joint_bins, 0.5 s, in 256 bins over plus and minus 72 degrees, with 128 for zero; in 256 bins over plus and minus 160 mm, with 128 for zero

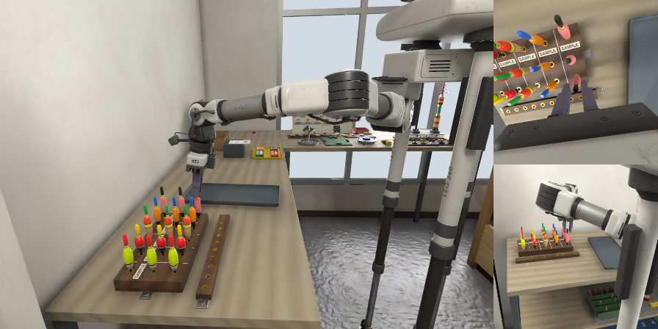R joints -55 105 101 90 80 71 -30, 825 109 123, 17 0 -99, -5 -100 -1, 21. Torso joints 617. Base. Camera 657 866 457, 2 -95 -32, -100 -2 -2

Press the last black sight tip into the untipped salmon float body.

124 134 122 128 123 132 131 140 128 128 128 128
